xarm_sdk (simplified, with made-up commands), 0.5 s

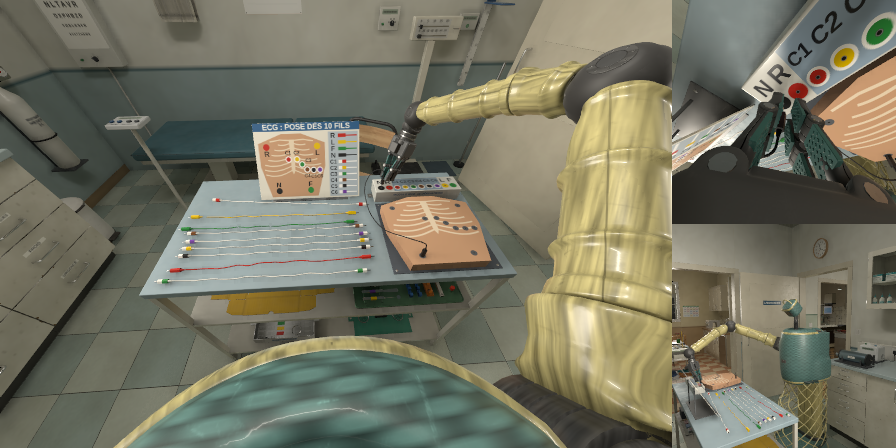R 852 -324 930, -17 34 -93, -91 -41 2, 14. Base. Head -8 47. Camera 129 -12 1455, 68 -9 -73, -14 -99 0
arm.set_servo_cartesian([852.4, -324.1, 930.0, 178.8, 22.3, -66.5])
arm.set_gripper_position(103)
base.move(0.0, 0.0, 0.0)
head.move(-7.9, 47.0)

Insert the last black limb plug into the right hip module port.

arm.set_servo_cartesian([847.9, -316.4, 912.6, 178.5, 22.6, -66.7])
arm.set_gripper_position(0)
